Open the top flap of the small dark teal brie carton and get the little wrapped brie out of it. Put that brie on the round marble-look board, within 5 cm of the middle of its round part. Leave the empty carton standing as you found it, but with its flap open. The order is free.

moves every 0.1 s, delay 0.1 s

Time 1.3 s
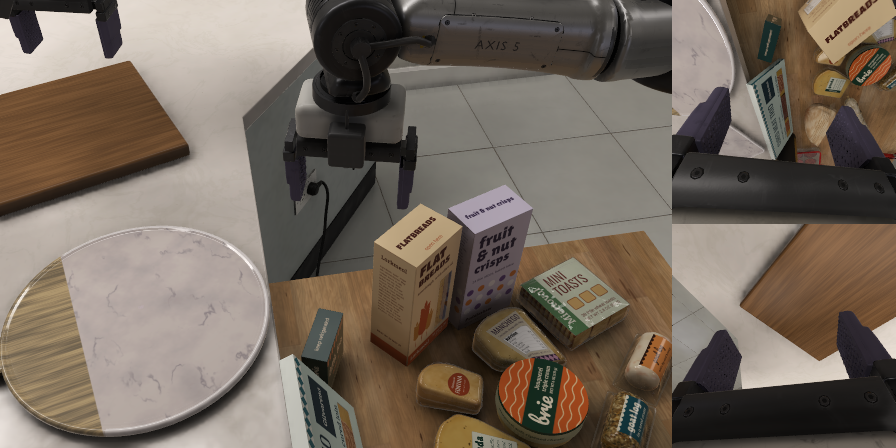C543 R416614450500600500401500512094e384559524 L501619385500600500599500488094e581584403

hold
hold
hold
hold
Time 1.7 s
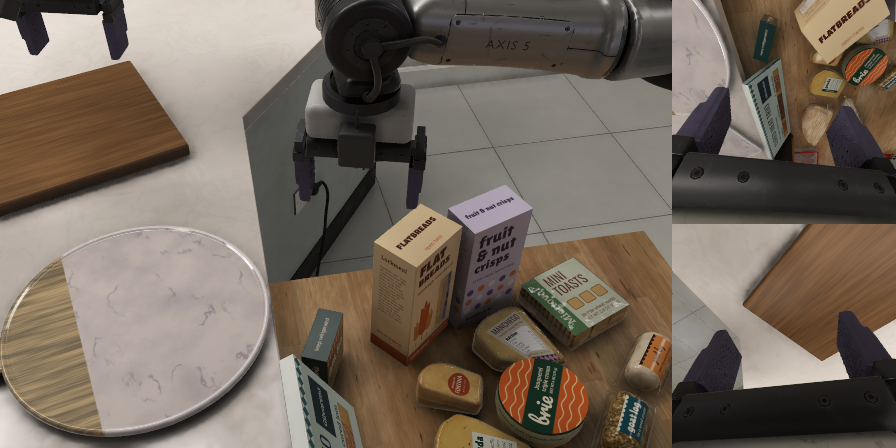C543 R417615450500600500401500512094e384559524 L503619385500600500599500488094e582584404

hold
hold
R501500499499499499500 L497504502500501500497
R502500497499497497500 L495509505500502500500
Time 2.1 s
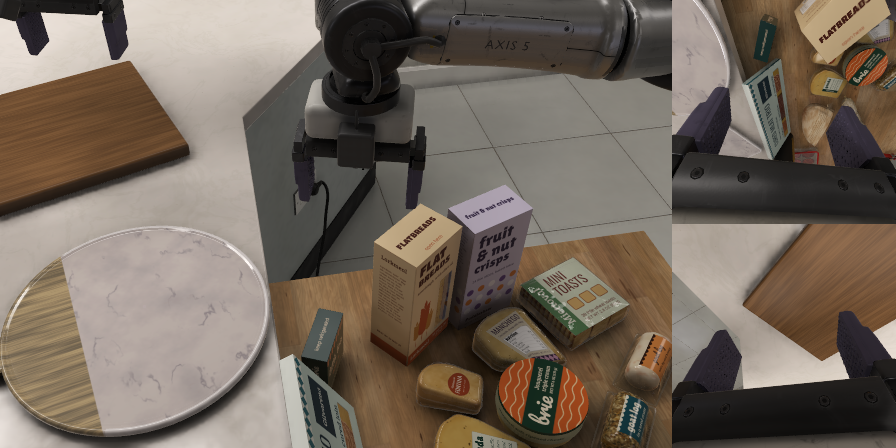C543 R417615450500600500401500512094e384559524 L503619385500600500599500488094e582585404

R504501495498495495500 L491516509500503500500
R506501494497494494500 L487521512500504500500
R508501492496492492500 L483528515500505500497
R509501491495491491500 L481531518500506500500
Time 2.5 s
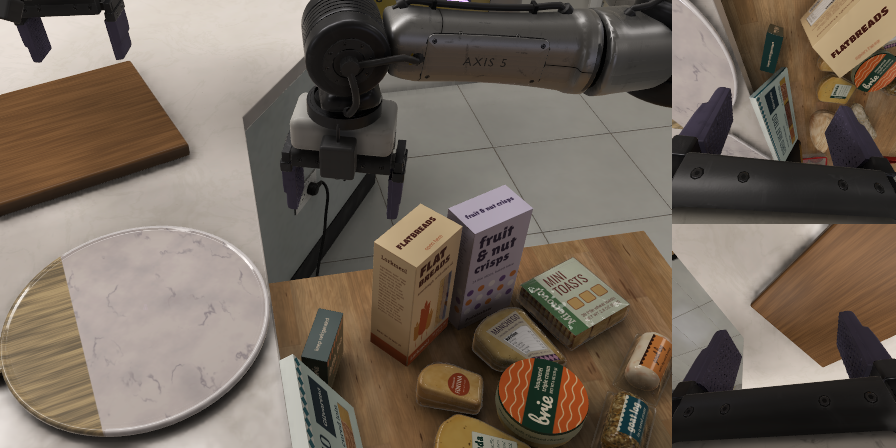C543 R419615447508600497400508504094e383563523 L499626389500600500599500483088e580588403

R508501491495491492500 L481530517500506500497
R507501492496492493500 L484525514500506500500
R505501494497495495500 L489518510500504500497
R504501496498497496500 L494511506500502500500
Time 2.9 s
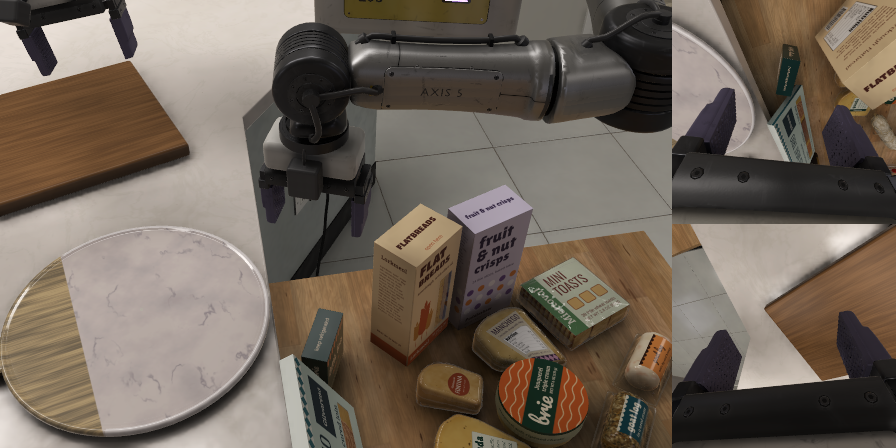C543 R422615444520598492402519491094e380570522 L492638396500600500597500475082e573595404

L497505503500501500497
hold
L500500499500500500497
hold
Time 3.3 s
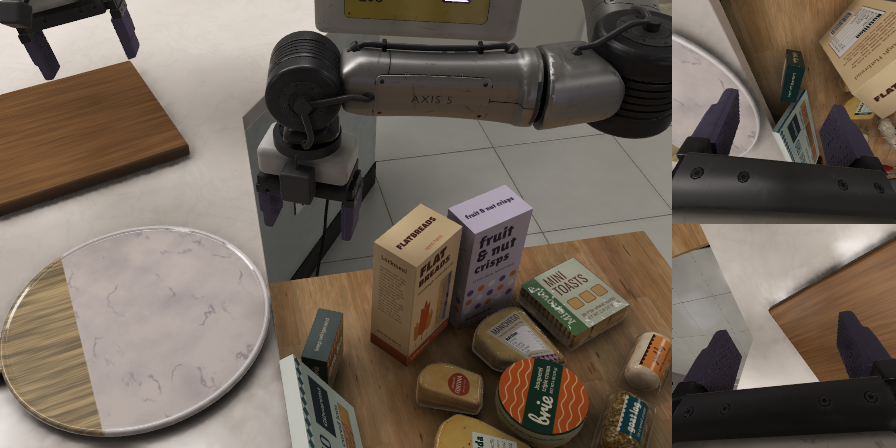C543 R423615443522597491403521489094e379573522 L491640397500600500596500473076e572597404

L500500500500500500497
hold
L500500501500500500497
hold
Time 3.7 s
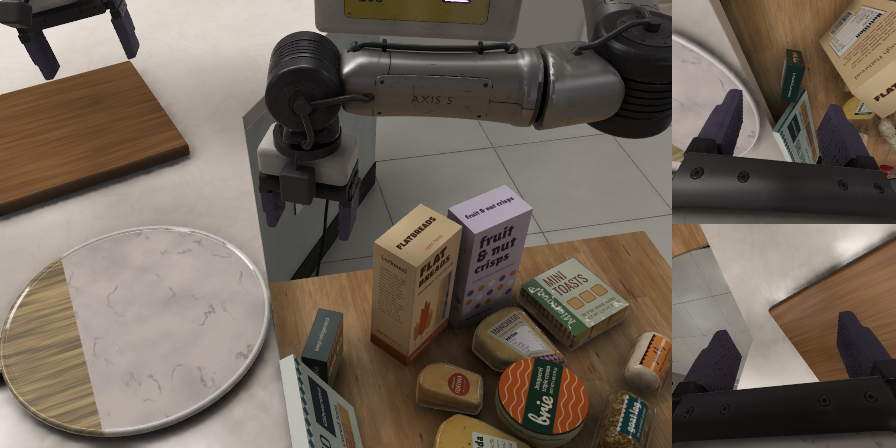C543 R423615443522597491403521489094e379572522 L491640397500600500596500473070e572597404

L500500500500500500497
L500500500
L500500500500500500497
hold
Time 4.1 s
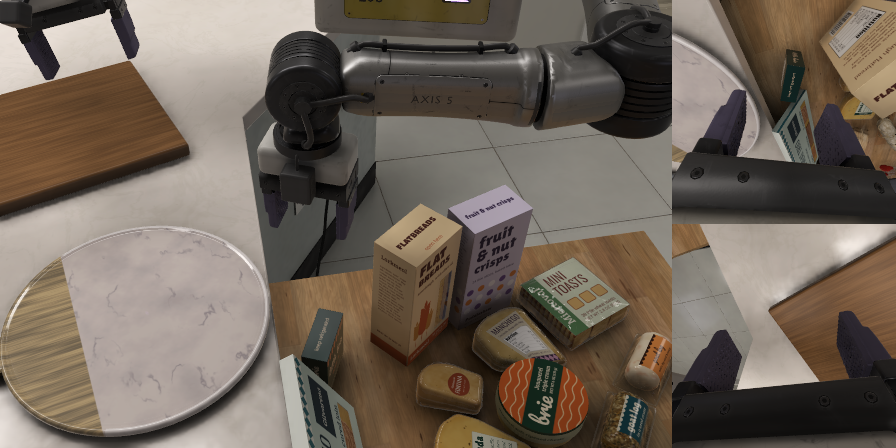C543 R423615443522597491403521489094e379572522 L491640397500600500596500473064e572597404

L501502499500500500497
L501507497
L502515495500499500497
L504523492e505510500
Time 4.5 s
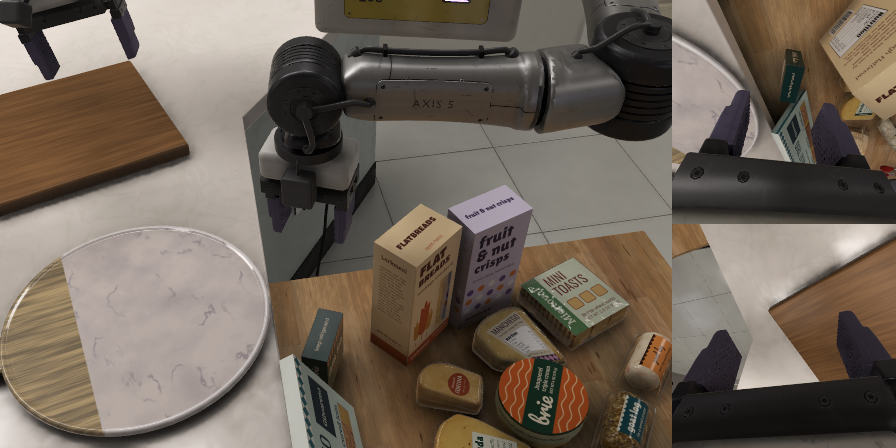C543 R423615443522597491403521489094e379572522 L491642396500600500596500474058e572597404

L505530489500499501497e505513500
L506535486
L506539487500499500500
L505540489
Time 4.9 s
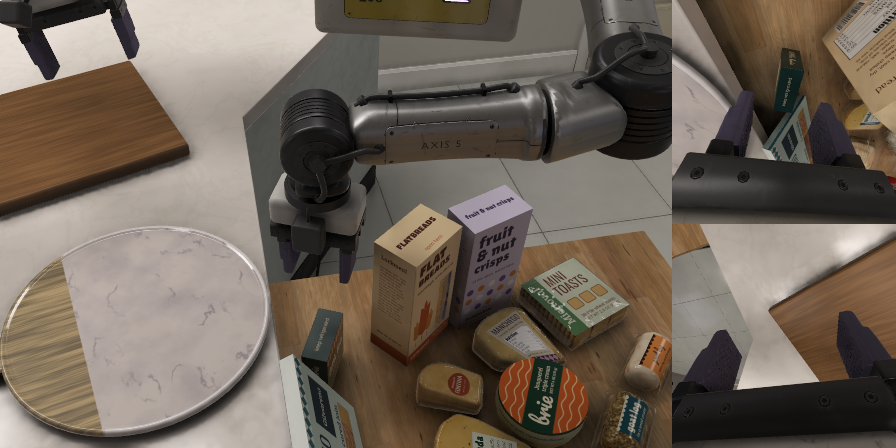C543 R423615443522597491403521489094e379572522 L493655391500600500597500475055e574603404

L503539492
L502537494
L501533497
L501526499e497510502
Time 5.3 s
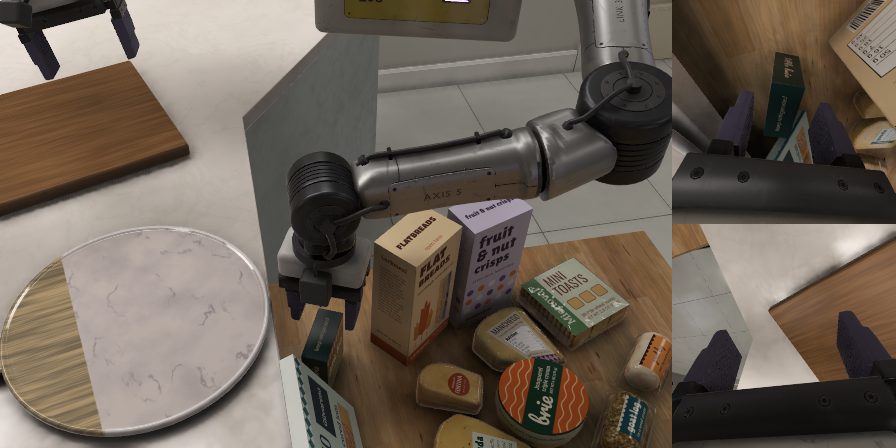C543 R423615443522597491403521489094e379572522 L494671388500600500597500475055e574613405

L500518500e499507502
R500500499 L500511500e499505501
L500507500
L500503500500499500500
